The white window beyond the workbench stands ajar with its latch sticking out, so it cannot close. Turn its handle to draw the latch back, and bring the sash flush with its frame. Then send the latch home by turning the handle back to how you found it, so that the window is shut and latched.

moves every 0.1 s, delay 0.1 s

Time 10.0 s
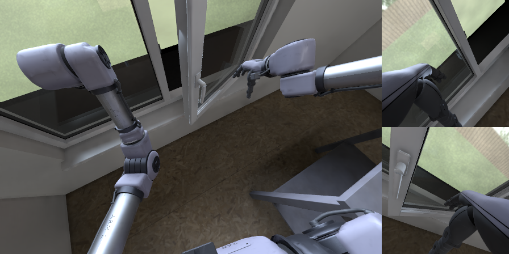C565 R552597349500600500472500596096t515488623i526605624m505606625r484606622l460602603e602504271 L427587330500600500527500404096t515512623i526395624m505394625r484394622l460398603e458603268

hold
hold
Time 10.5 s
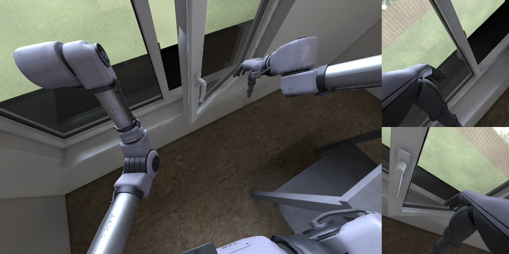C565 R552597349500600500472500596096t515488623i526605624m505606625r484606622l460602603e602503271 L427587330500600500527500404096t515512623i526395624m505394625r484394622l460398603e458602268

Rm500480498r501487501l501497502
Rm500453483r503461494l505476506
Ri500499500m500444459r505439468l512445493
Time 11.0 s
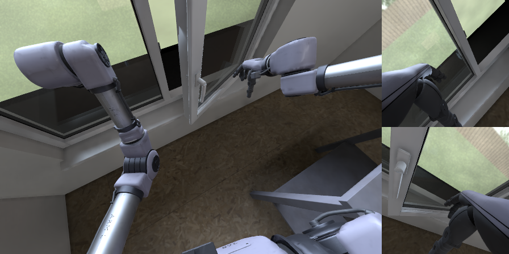C565 R552597349500600500472500596080t515488623i526605625m505560608r487566614l466575609e602503271 L427587330500600500527500404096t515512623i526395624m505394625r484394622l460398603e458602268

Ri500501500
Rl500500488
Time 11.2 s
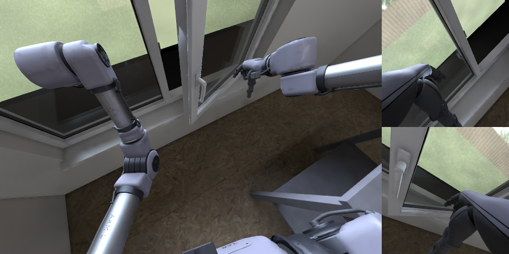C565 R552597349500600500472500596072t515488623i526604625m505544579r489540576l473537575e602503271 L427587330500600500527500404096t515512623i526395624m505394625r484394622l460398603e458602268

Rt500501500i500497501l500501496
R499500501501497500500t500504501i499491501
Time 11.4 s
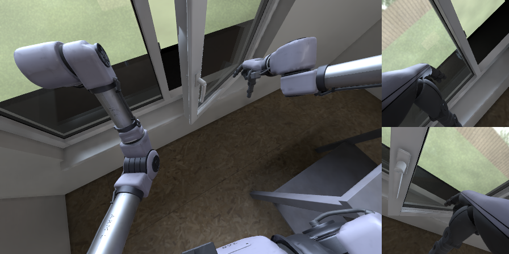C565 R552597349500600500472500596072t515488623i526605624m505544575r489540567l473537562e602503271 L427587330500600500527500404096t515512623i526395624m505394625r484394622l460398603e458602268

R498499502504492501500t500507501i499488501
R497498502508485502500t500509501i499489500l500500499
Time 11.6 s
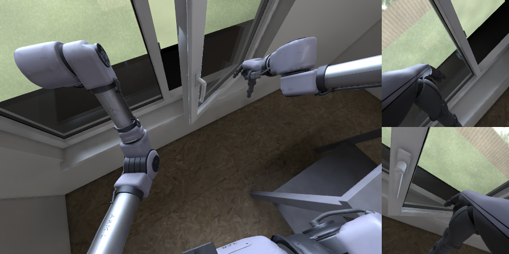C565 R552597349500600500471500596068t515489623i525601626m505544575r489540567l473537561e602504271 L427587330500600500527500404096t515512623i526395624m505394625r484394622l460398603e458602268

R497496502513478503500t500510501i499490500
R497496500517473503500t500511500i499490500
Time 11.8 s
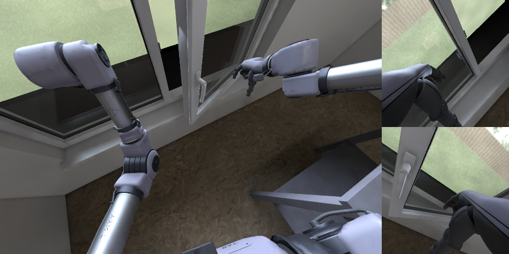C565 R551596350498600506462494592059t515495624i525593626m505544575r489540567l473538560e607507270 L427587330500600500527500404096t515512623i526395624m505394625r484394622l460398603e458602268

R499497498520471503500t500511500i499489500
R501498496522472502500t500511500i499489500
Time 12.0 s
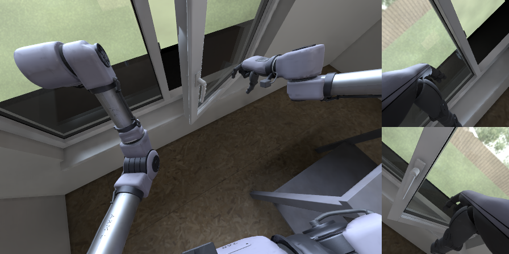C565 R550595351493598520441480578047t515503625i524585626m505544574r489540567l473537560e621521267 L427587330500600500527500404096t515512623i526395624m505394625r484394622l460398603e458602268

R504498494524474502500t500511500i499489500
R506497492526476502500t500511500i500495500
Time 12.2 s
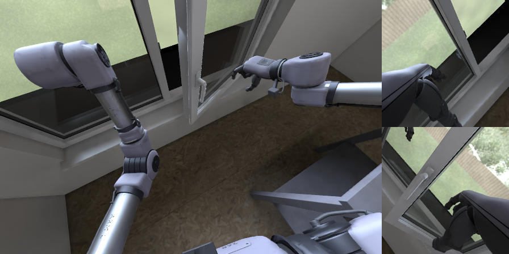C565 R550594350488595530430470565039t515508624i523580626m505544574r489540567l473537560e626527266 L427587330500600500527500404096t515512623i526395624m505394625r484394622l460398603e458602268

R506496490527476501500t500509500i500495500
R506496488527477500500t500498500r500500499
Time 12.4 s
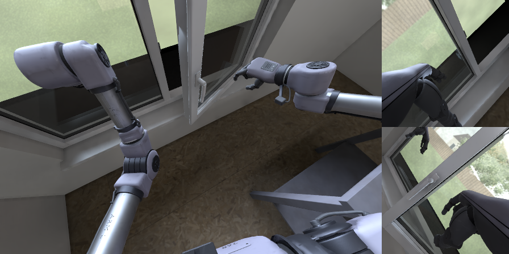C565 R551593349480587545421459545030t515514625i523574626m505544574r489540567l473537560e634541261 L427587330500600500527500404096t515512623i526395624m505394625r484394622l460398603e458602268

R506496487528477499500t500507499i499486497m500499498r500501498l500500498
R504498486527477497500t500500499i500499500m500499500r500500499l500500499
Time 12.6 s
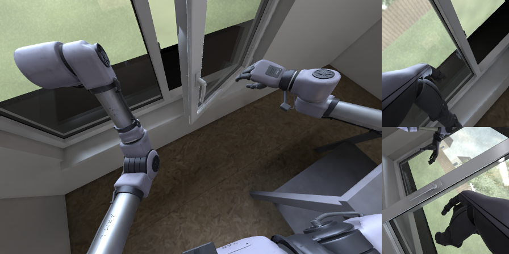C565 R552592348472577557415453522026t515518625i523572626m505544574r489540566l473537560e639554256 L427587330500600500527500404096t515512623i526395624m505394625r484394622l460398603e458602268

R502498486527477495500t500504500l500500501
R500499488524478495500m500500501r500500501l500500501e489567495
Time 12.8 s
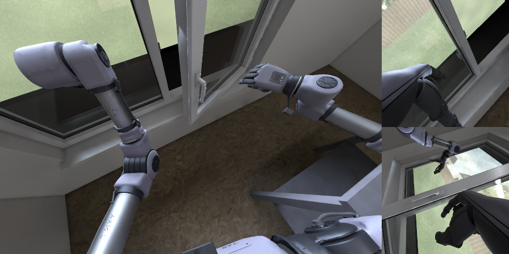C565 R552591345463565566412452499019t515520624i522565624m505543573r489540565l473537558e641569253 L427587330500600500527500404096t515512623i526395624m505394625r484394622l460398603e458602268

R498502492519481495500
R497504494516483494500t500501500
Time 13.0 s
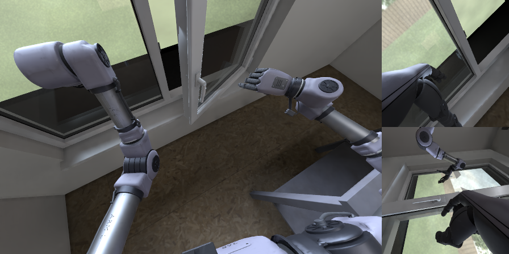C565 R552590343455554571412458476022t515520624i523571626m505543574r489540565l473537560e639582251 L427587330500600500527500404096t515512623i526395624m505394625r484394622l460398603e458602268

R493508494518483494500
R488514495523480495500
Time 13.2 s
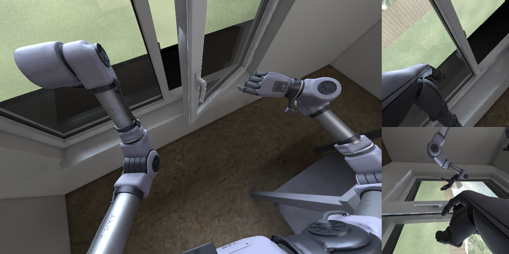C565 R551591341446545571416468457022t515520624i523571626m505543574r489540566l473537560e632597253 L427587330500600500527500404096t515512623i526395624m505394625r484394622l460398603e458602268

R476524496526481499500
R464535498528484503500
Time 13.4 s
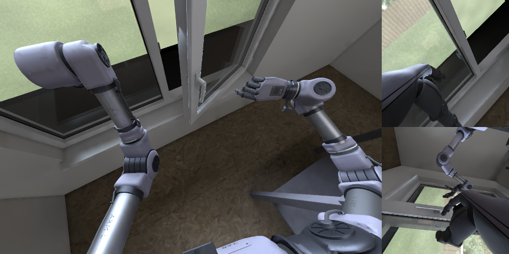C565 R549593340440538570420476445022t515521624i523571626m505543574r489540566l473537560e628603255 L428587330500600500527500404096t515512623i526395624m505394625r484394622l460398603e458602268

R456543497527491507500
R454545495525498511500
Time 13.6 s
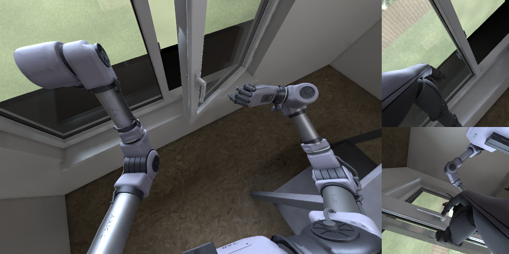C565 R541600340431522569428488432022t515521624i523571626m505543574r489540566l473537560e617616256 L427587330500600500527500404096t515512623i526395624m505394625r484394622l460398603e458602268

R459543493521504511500
R465538492516507509500
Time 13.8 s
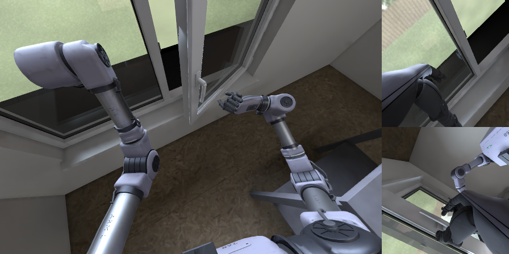C565 R529610339429499570430496429022t515521624i523571626m505543574r489540566l473537560e600633250 L427587330500600500527500404096t515512623i526395624m505394625r484394622l460398603e458602268

R476526493511507506500
R486516496506505504500
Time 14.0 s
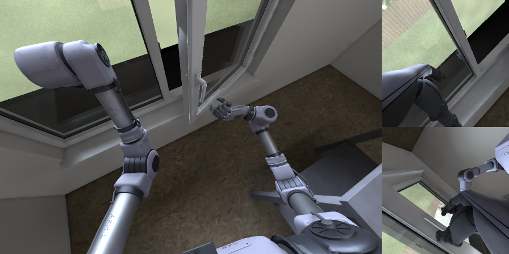C565 R522617337433487573426499432022t515521624i523571626m505543574r489540566l473537560e592639245 L427587330500600500527500404096t515512623i526395624m505394625r484394622l460398603e458602268

R494508498503502502500
hold
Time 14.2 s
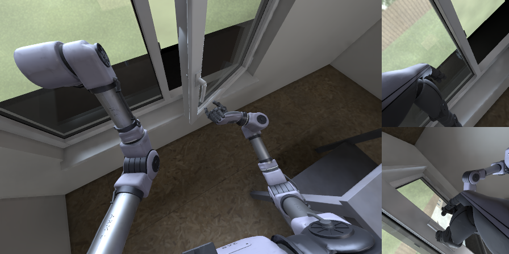C565 R520619336435483574425499434022t515521624i523571626m505543574r489540566l473537560e590640243 L427587330500600500527500404096t515512623i526395624m505394625r484394622l460398603e458602268

R500501500
hold
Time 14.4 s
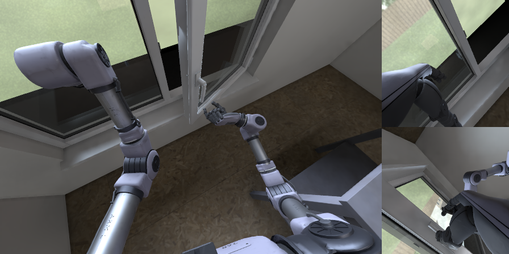C565 R520620336436482574424500435022t515521624i523571626m505543574r489540566l473537560e589640242 L427587330500600500527500404096t515512623i526395624m505394625r484394622l460398603e458602268

hold
R497499503
R493498508
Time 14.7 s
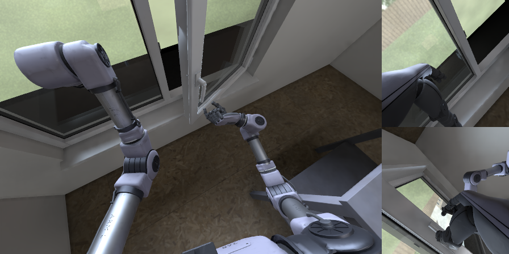C565 R520620336436482574424500434022t515521624i523571626m505543574r489540566l473537560e589640243 L427587330500600500527500404096t515512623i526395624m505394625r484394622l460398603e458602268

R487497514
R483495518i500499500
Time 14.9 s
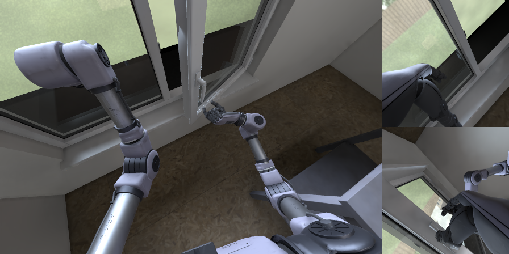C565 R519620338436482574424500434022t515521624i523571626m505543574r489540566l473537560e588641244 L427587330500600500527500404096t515512623i526395624m505394625r484394622l460398603e458602268

R483495519t500504500i500496500
R485496517t500505500i500495500
